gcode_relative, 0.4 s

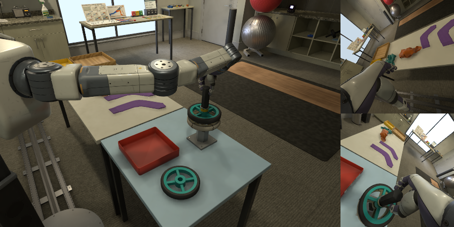R 593 -576 307, 0 0 -100, 64 77 0, 42, tips 15 18 124, 24 75 125, 6 75 125, -10 42 59, -22 41 54. L 404 477 397, 0 0 -100, -100 0 0, 96, tips 15 12 123, 21 -106 124, 4 -106 125, -13 -107 122, -28 -104 102. Base. Camera -328 -791 765, 77 34 -54, 40 -92 0

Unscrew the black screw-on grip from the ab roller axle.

T1 G91 G1 X0.3 Y-0.1 Z-1.1 A-0.4 B-0.1 C-16.4 S43.0
T1 M100 (ring) 0.1 -1.0 3.9
T1 M100 (little) 0.3 -0.2 2.8
